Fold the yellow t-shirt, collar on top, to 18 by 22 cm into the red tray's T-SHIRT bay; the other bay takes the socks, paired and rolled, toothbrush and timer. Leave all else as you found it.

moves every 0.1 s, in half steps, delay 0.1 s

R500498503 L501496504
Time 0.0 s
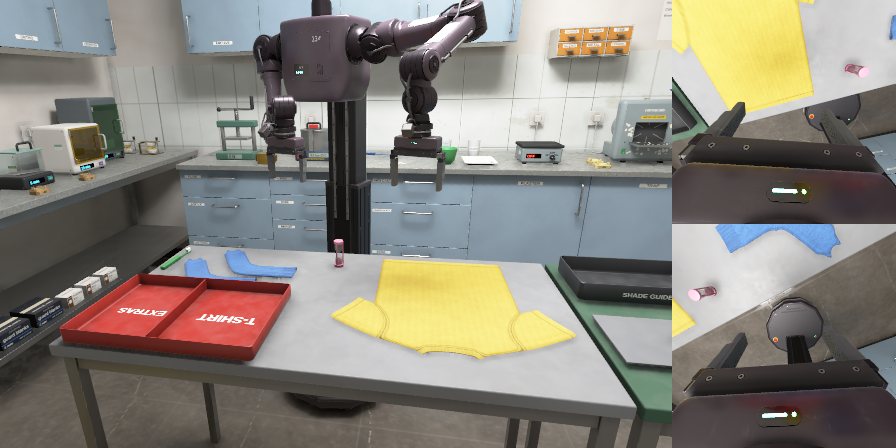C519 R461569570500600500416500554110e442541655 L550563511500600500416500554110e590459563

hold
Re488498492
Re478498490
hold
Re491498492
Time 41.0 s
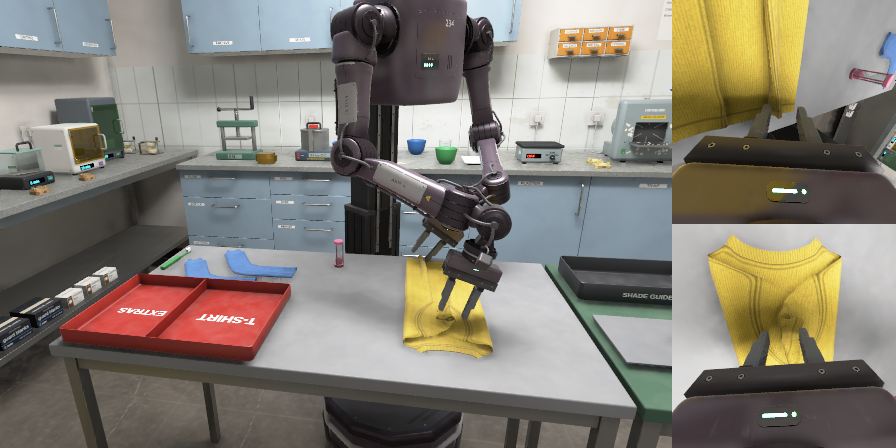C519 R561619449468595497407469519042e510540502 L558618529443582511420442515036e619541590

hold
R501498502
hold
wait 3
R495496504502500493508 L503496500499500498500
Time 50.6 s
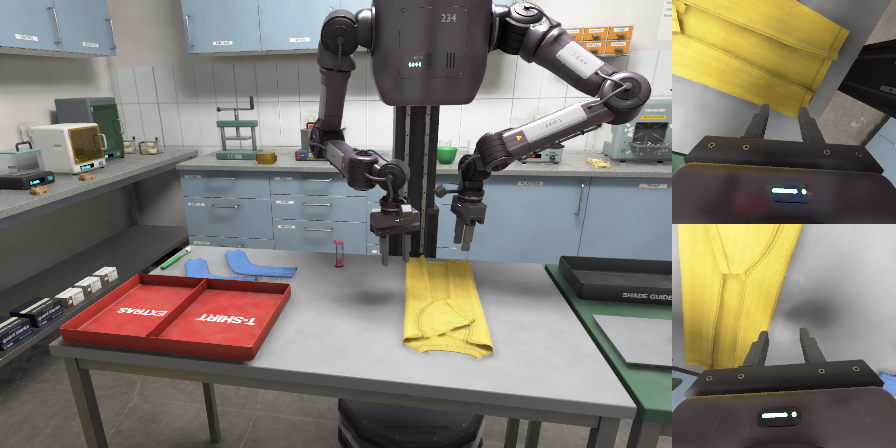C519 R535604487505600499405504470044e491539562 L584606514492600501491498600042e659509491

R518500537499472498500 L504504507500510500500e499494493
R518504537499472498500 L502506509500510500500e496496493
R520504538499472498500 L499508508498508501500e497500497
R521506540499470498500e456496480 L499508508498508501500
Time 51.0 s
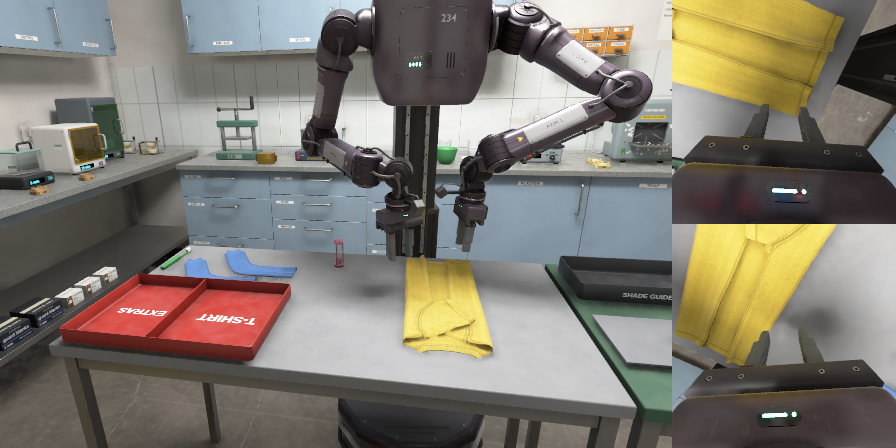C519 R540604495506600499414504450041e484538562 L584607515491600502498498600042e659508491

R521508543496468498500e450490469 L501508507498510501500
R521512543499468498500e451490468 L502510509500510500500
R522512544499468498500e457490465 L501510507500508500500
R522512541496468498500e459490461 L501508510498508501500
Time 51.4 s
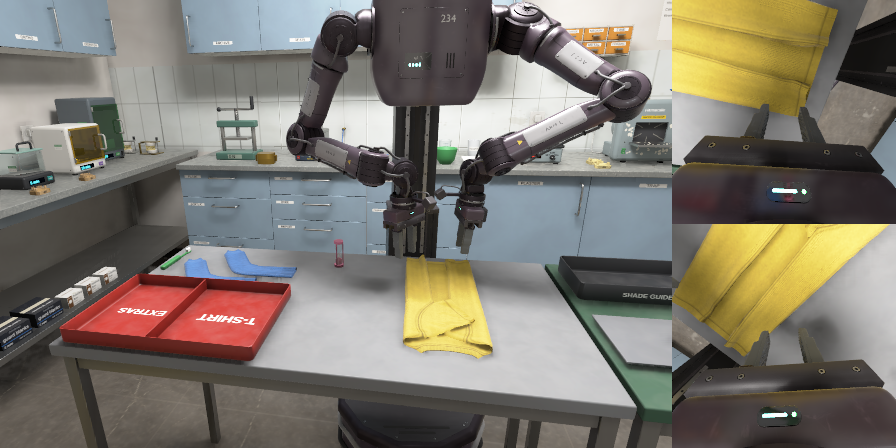C519 R545606504507600499429504430041e473535554 L585610517491600502505499600042e658508490

R521514543496468498500e465490459 L502510509498508501500
R521514543497468497500e475490458 L501510507500508500500
R521514540497470497500e482492457 L501508507500508500500
R518514537499472498500 L501508507498508501500
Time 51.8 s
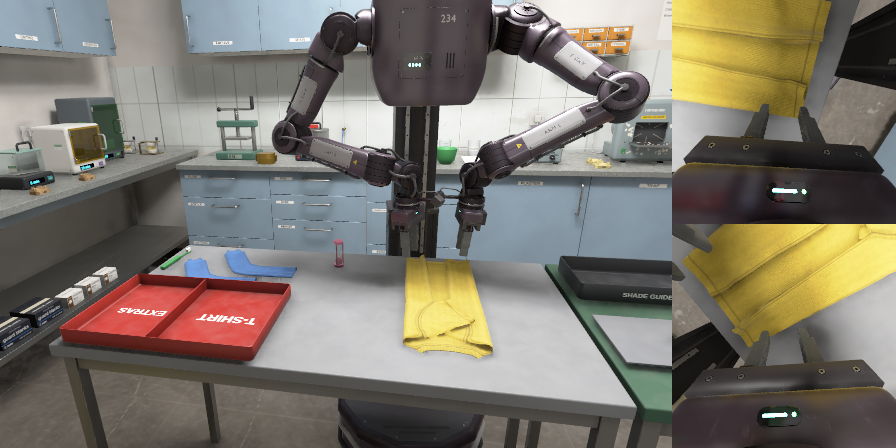C519 R549610514508600498448503414041e467533544 L585612518490600502512499599042e657509490

R517514535499474498500 L500508506498506501500
R517514535496474498500 L501508507500506500500
R513512531496476498500 L501508507500506500500
R512510526499480498500 L501506504498506501500
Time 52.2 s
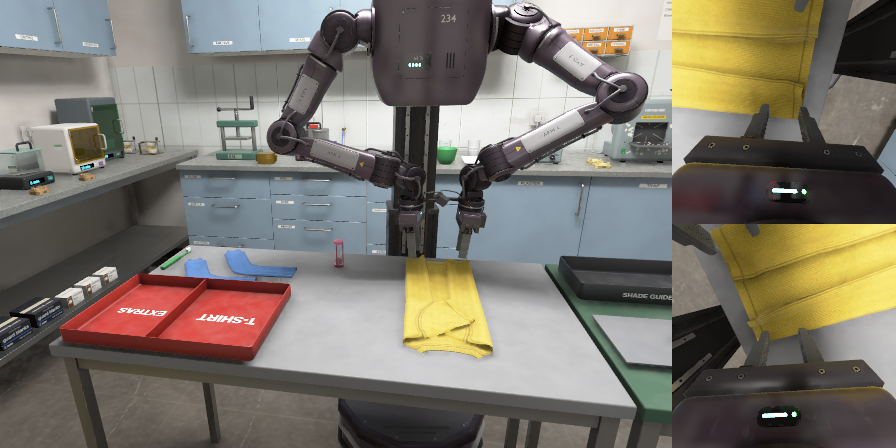C519 R553613521509600498467501406041e465532536 L585614519490599502517500599042e657509490

R511508522499484498500 L501506504
R511508519499488498500 L501504504500502500500
R506506513500492500500
R504502507500494500500 L498502501500502500500
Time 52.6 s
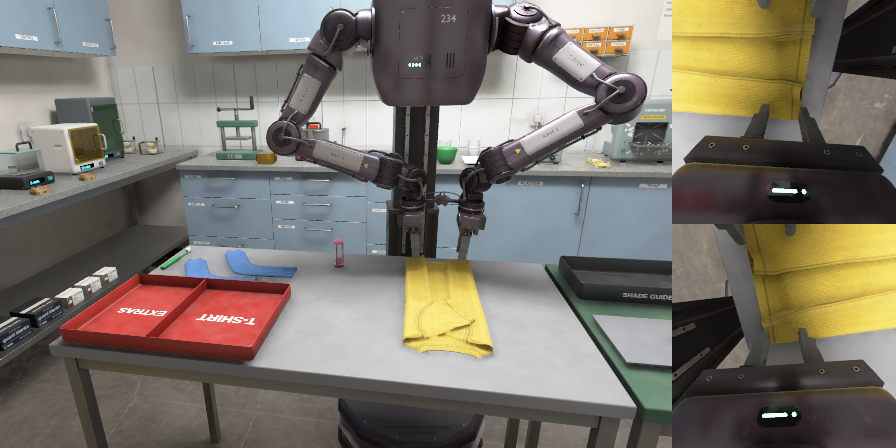C519 R556615525510599498478500402041e466533533 L585615520490599502519500598042e656509490

R501500504
L500500503
R500500503
hold
hold
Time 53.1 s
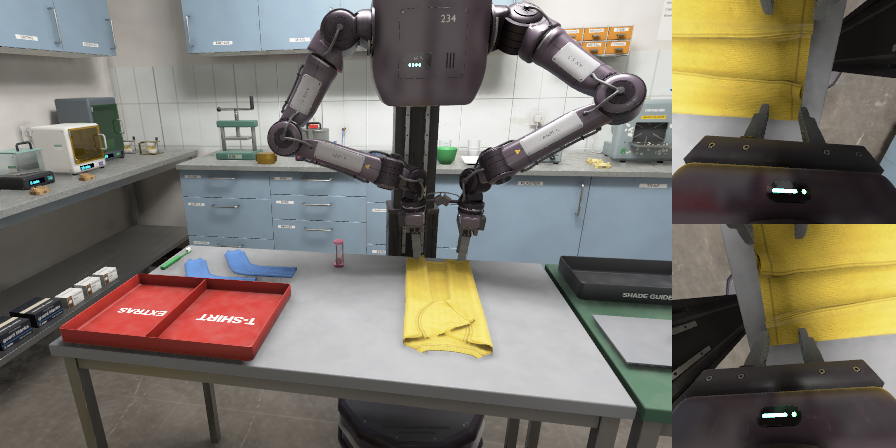C519 R556615526510599498480500402041e467533533 L585615520490599502520500598042e656510489

hold
L498498501
R498500501
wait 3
R500504503498500501500 L498504501499500498500
R498510504500500503500 L500510503
R498514504501498504500 L500514503499498496500
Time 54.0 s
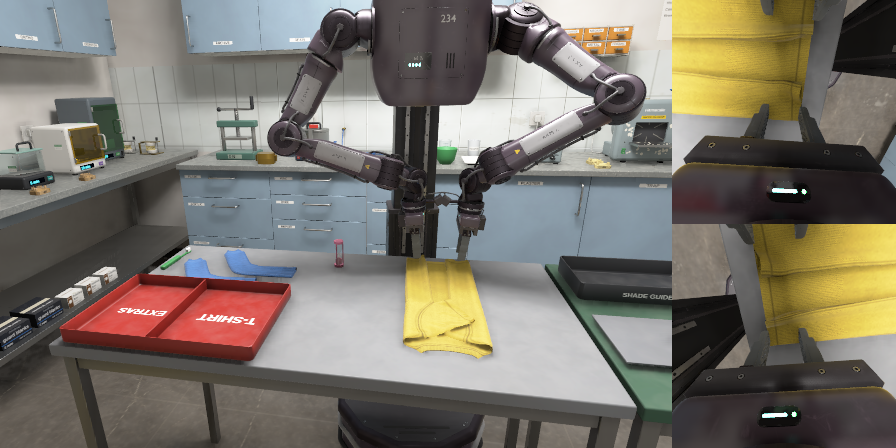C519 R556616526510600498480500402041e467533533 L585616520490600502520500598042e656510490

R500516503501498504500 L500516503499498496497
R500516503500498503500 L500518506499498496500
R498518504500500503500 L500518506499498496500
R500516503500500503500 L500516503
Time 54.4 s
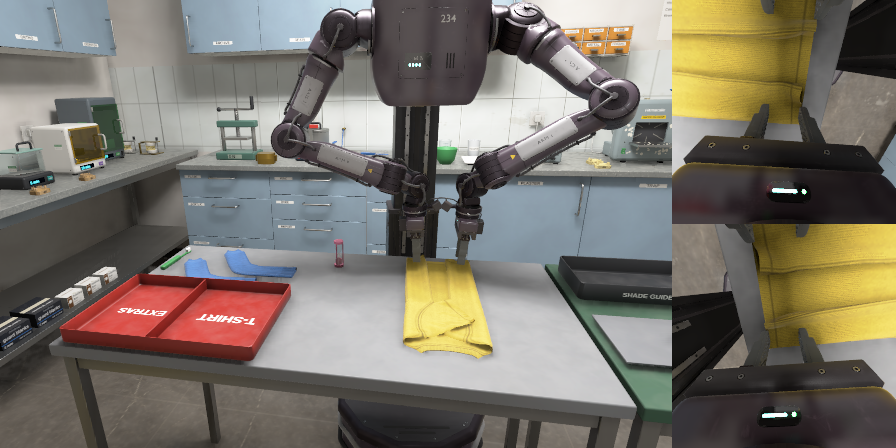C519 R556619526507600499481500402041e469534532 L585619520493600501519500598042e653513490

R500514503500500503500 L498514501499500498500
R498512501 L498512501
R498512501 L500510503
R501510502500498500497 L501510502
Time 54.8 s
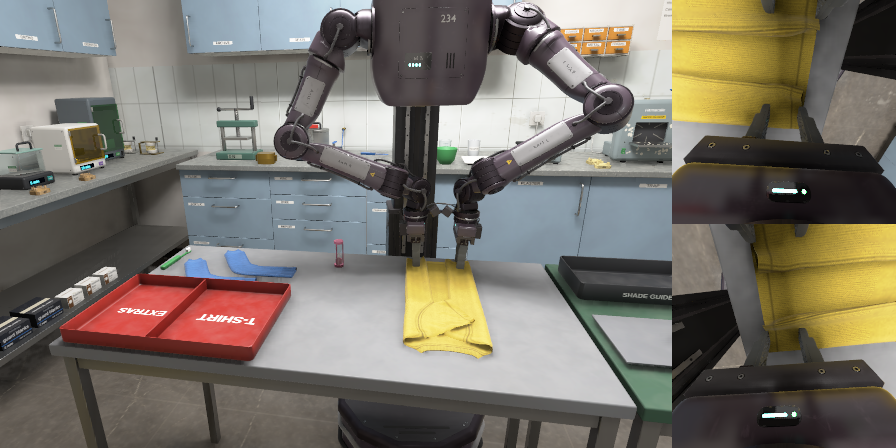C519 R556623526505600499481500402041e471535531 L585623521495600501518500598039e651515491

R501508502500498500509 L498508501
R498506501 L500506503
R498506501 L501506502
hold
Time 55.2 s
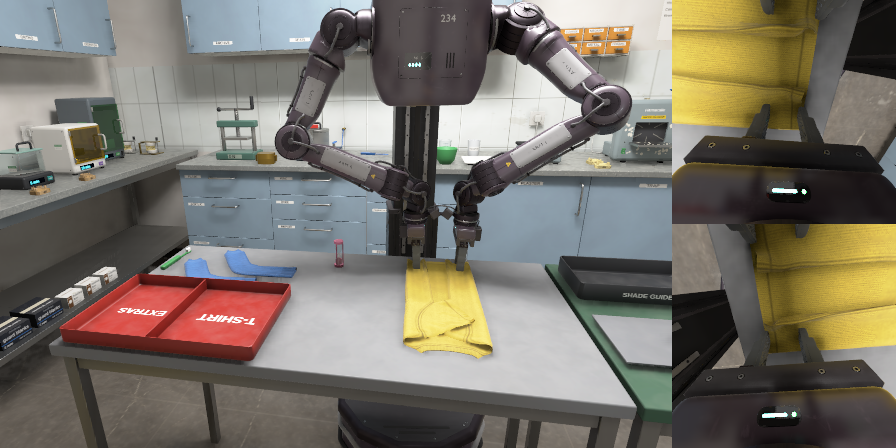C519 R556624526505600499482500402039e471535531 L585624521495600501519500598039e651515491

hold
hold
hold
R498506501498502501492 L501506502500500500493
hold
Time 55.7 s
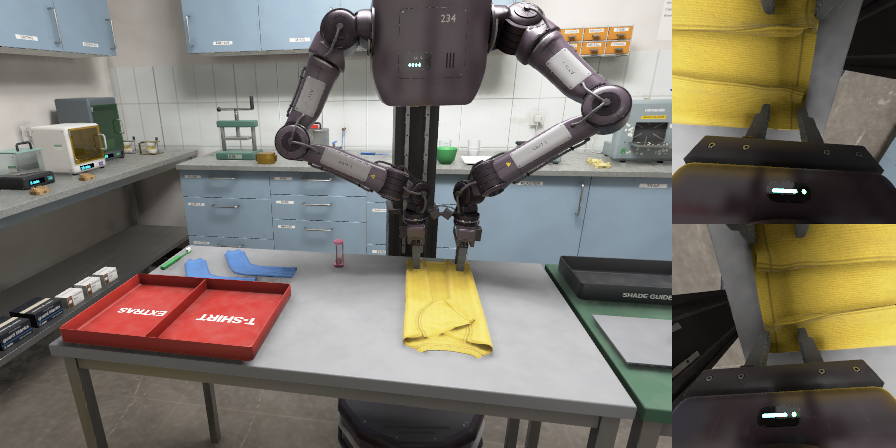C519 R556624526505600499482500402040e471535531 L585624521495600501519500598039e651515491

R498506501500500500500 L500504500
L501504502500500500504
hold
hold
R497506500498500501496 L500504500499500498496
